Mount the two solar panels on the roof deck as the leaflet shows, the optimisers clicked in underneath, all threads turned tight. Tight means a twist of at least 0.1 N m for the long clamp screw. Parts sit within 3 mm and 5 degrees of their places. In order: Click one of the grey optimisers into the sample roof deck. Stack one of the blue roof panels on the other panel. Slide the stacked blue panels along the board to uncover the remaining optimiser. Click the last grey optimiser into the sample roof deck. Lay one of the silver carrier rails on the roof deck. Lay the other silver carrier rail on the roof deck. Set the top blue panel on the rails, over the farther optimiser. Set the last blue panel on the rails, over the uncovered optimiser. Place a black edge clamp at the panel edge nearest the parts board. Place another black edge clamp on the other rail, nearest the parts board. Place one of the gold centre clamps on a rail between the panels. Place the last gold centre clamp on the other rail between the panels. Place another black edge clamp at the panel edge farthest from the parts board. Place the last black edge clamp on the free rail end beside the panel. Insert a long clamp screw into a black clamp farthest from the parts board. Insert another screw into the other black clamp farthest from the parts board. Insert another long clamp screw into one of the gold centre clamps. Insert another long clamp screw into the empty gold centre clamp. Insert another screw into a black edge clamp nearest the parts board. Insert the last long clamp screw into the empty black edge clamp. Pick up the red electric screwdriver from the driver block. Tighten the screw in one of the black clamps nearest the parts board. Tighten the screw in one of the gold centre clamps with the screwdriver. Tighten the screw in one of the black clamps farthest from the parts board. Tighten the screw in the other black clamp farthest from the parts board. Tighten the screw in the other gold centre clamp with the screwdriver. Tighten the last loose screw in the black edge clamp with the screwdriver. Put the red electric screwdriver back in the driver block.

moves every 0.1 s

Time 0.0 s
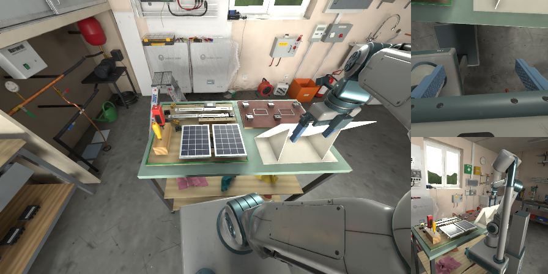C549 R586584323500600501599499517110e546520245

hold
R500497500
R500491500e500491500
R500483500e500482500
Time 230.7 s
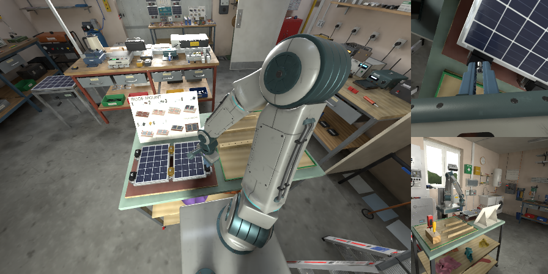C549 R501655337497600499436499577010e538522303

R500514501
R500510500
R500507500
hold
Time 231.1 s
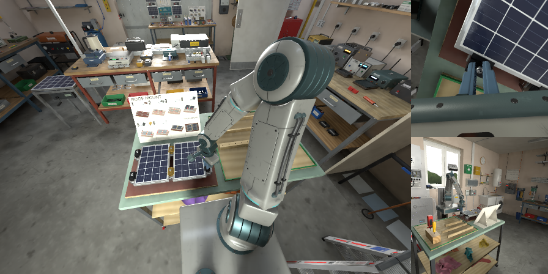C549 R501658337497600499436499577010e537524309

hold
R500501500499500500513
hold
hold
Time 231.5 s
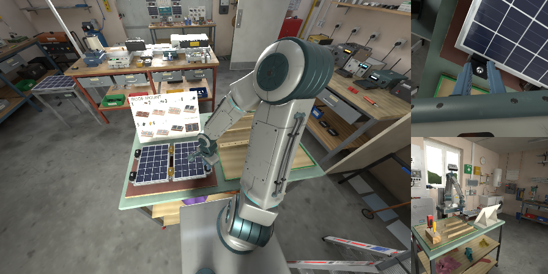C549 R501658337498600498436500577022e537524309

hold
R501500501
R503492502500501501500
R507483505500504501500
R522480514500511501500
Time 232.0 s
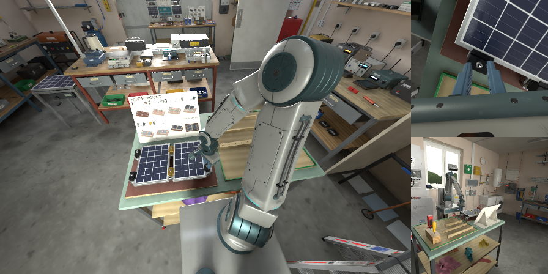C549 R502656338497600498437499578023e539522305

R537482524499517501504
R548483531498522502500
R552483534499524502504
R554483534499525502500
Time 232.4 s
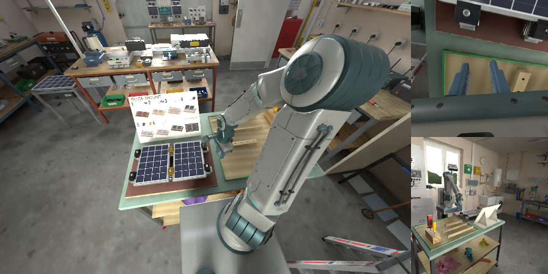C549 R521647350494600498464499593031e546521299

R554483535499525502504
R554484536500525502500
R554484535500525502505
R554483535500525501500
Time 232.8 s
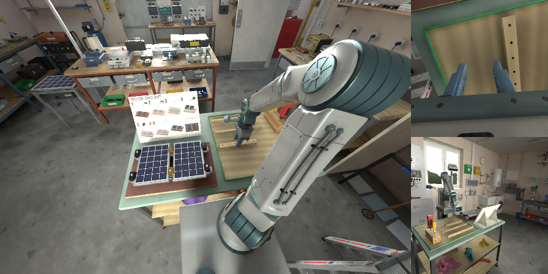C549 R544640366490599501501499600040e555523299

R554483536500525501504
R554483536501525502500
R554484536501526502504
R555484536501526502500
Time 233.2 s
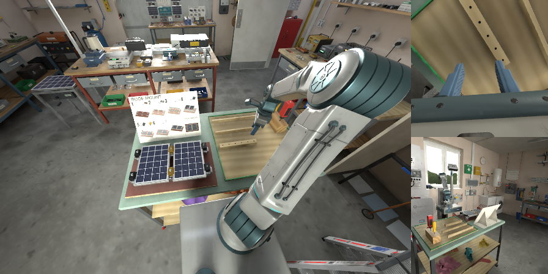C549 R567632381488599505538500593048e563528304

R554484537501525502504
R554483536501525501500
R554483536502525501505e521521518
R555483536502525501500
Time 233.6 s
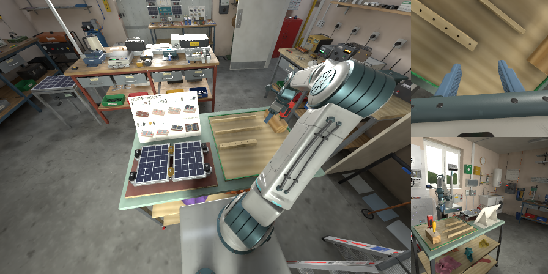C549 R591625396488599511569500572057e572536312

R556483536502525501504
R555483537502525501500
R553484536502524500504
R547486532502521500500
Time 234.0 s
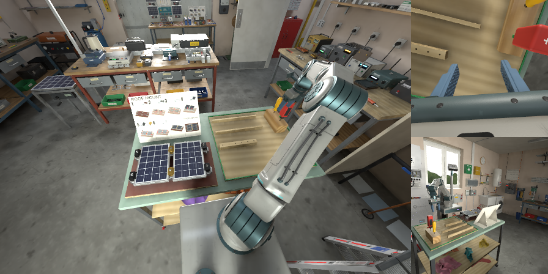C549 R614618411491598517590501543065e580549323

R540488527503518500500
R535491524503516500504
R527503518502512499500
R518517513501508499500
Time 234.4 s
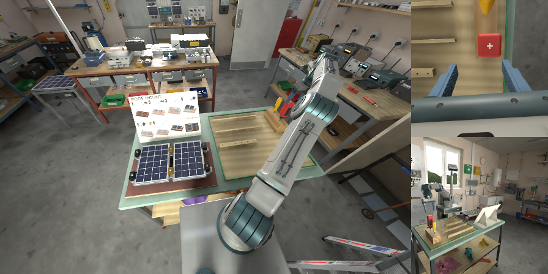C549 R629615421495598522598500520069e584567335

R509522507501504500500
R503521502
R501513500
hold
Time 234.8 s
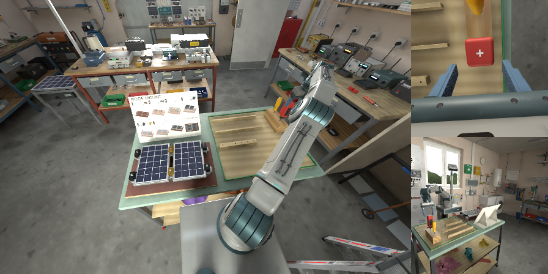C549 R632624423496597522599500517069e586571336

R499500500
hold
hold
R500510505
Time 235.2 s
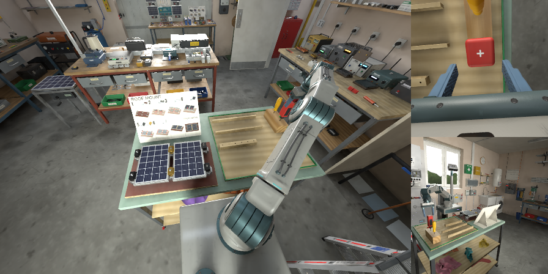C549 R631624423496597523599500517069e586570336

R499520511500500500496
R499529515
R499530514501499500495
R499526509
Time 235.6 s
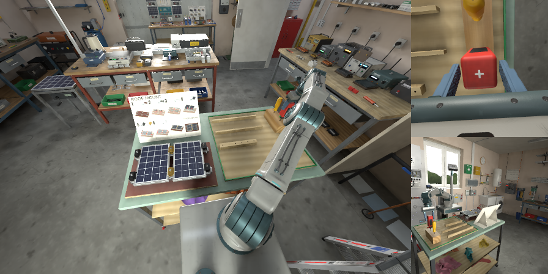C549 R631633427496597522599500517060e586579340

R499519505
R499512502
R500505501
hold
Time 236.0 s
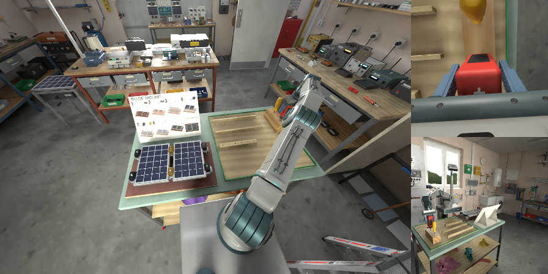C549 R631640429496597523598500518060e586582341

hold
R500500500500500500460
R500500500500500500460
R500500500500500500460
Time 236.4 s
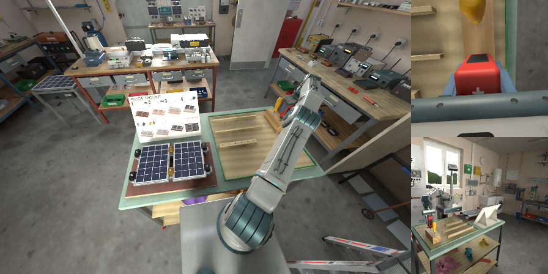C549 R631640429496597523598500518042e586582341

R499500500500500500490
R499500500500500500490
R500500500500500500490
hold
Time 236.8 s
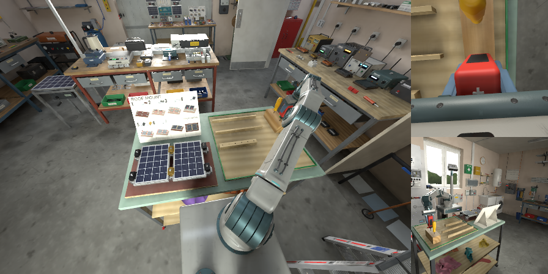C549 R631640430496597523598500518042e586582341

hold
hold
hold
R499489500
R498476499500500499500
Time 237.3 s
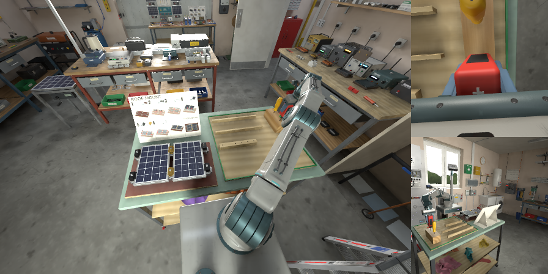C549 R631639429496597523598500518042e586582341

R498463498
R497457497502500498500
R491461494
R484468491
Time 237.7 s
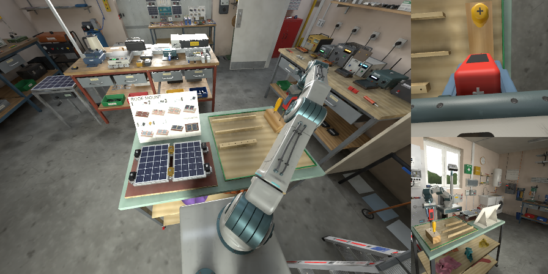C549 R628622428498597525598498518042e584573339

R471481487501501500500
R461492483
R452496478500500500500
R445497476e476453471
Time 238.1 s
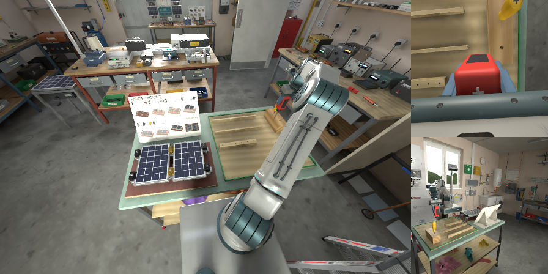C549 R614619422498597526598497517042e576551328

R440498475499500501500
R439498474
R439497473
R439498474
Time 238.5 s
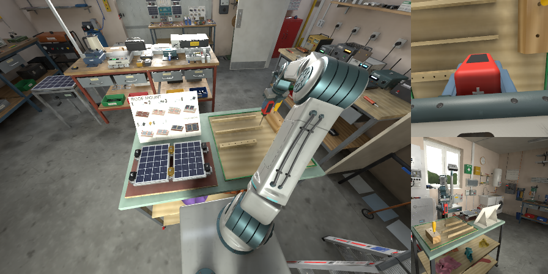C549 R588618411498597525599498517042e564534316

R439498474498500501500
R440497475
R440497475
R440497474
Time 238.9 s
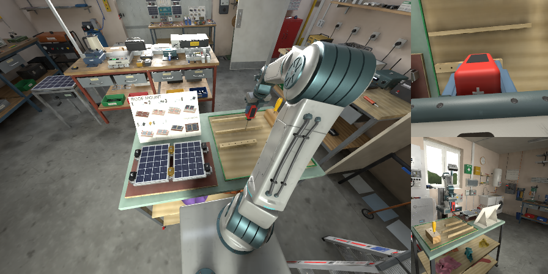C549 R559618399497597524599499517042e550525307

R440497474
R440498475
R440498475499500501500
R440497475
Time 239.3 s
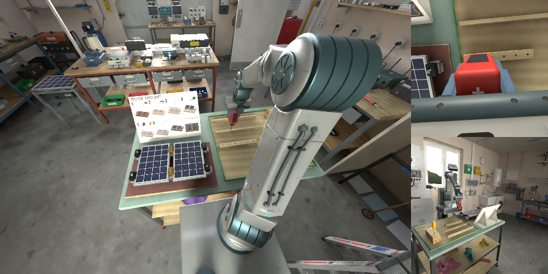C549 R533617388497597523599499517042e539520297

R440497475499500500500
R440498475499500500500
R442498476
R448497478
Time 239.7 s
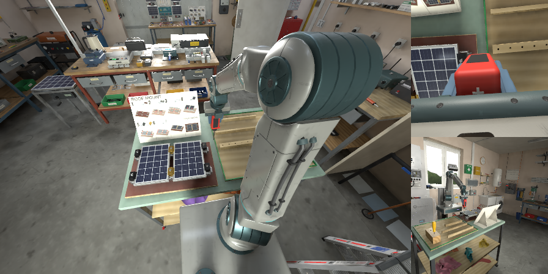C549 R508617377497597523599499517042e532518290

R457498482
R468498487
R480499492
hold
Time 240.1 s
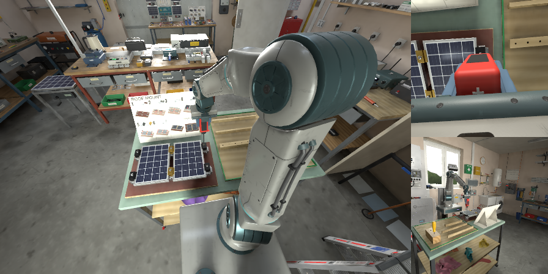C549 R496616372497597523599500517042e529517288

R499499499
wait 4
R501499500
hold
hold
hold
R500500500
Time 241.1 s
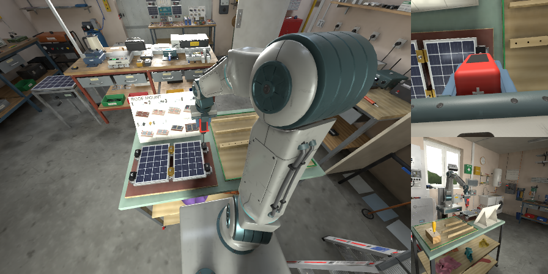C549 R496616373496597522599500517042e529517288

R501502501
R501504501499500500500
R501505501
R500505501
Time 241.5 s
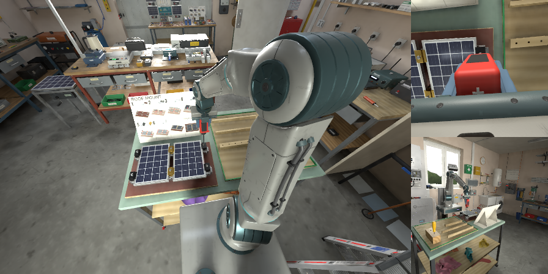C549 R496618373496598522599500517042e529518290

R500505500
R500504499
R500504499
R500505499
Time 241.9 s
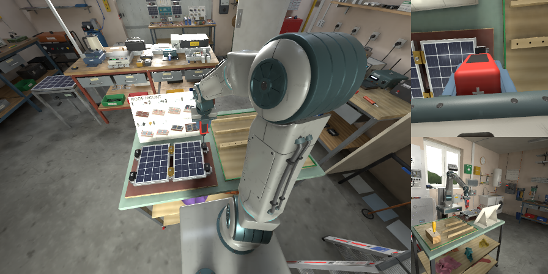C549 R496620373496597522599500517042e529518291

R500506500
R500507500
R501508500
hold
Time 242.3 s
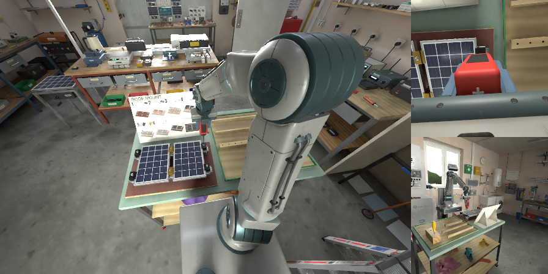C549 R496621373496597522599500517042e529518292

hold
hold
R500508500
hold
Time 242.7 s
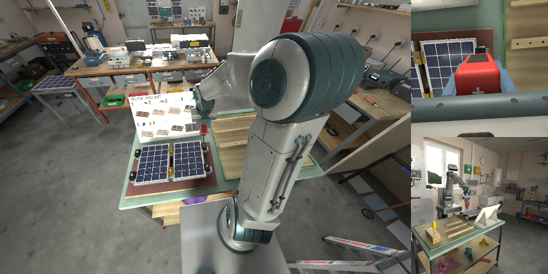C549 R496621373496597522599500517042e529518292

R500508500
hold
R501508500
hold
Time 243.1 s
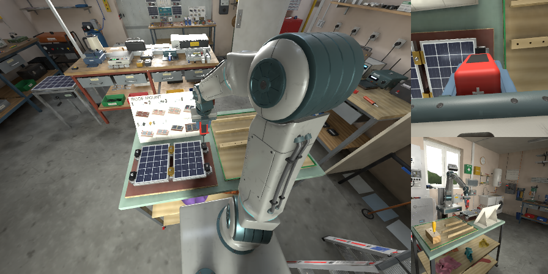C549 R496621373496597522599500517042e529518292

hold
R500508500
hold
hold
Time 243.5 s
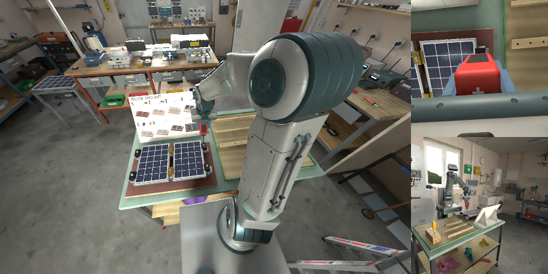C549 R496621373496597522599500517042e529518292

hold
R501508500
hold
hold
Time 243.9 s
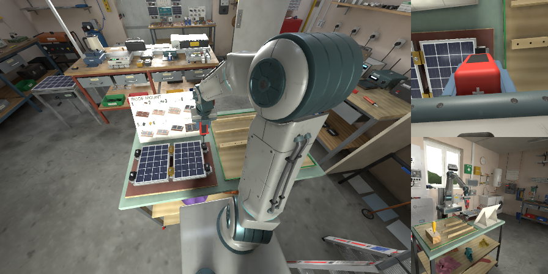C549 R496621373496597522599500517042e529518292

hold
hold
hold
R500507499
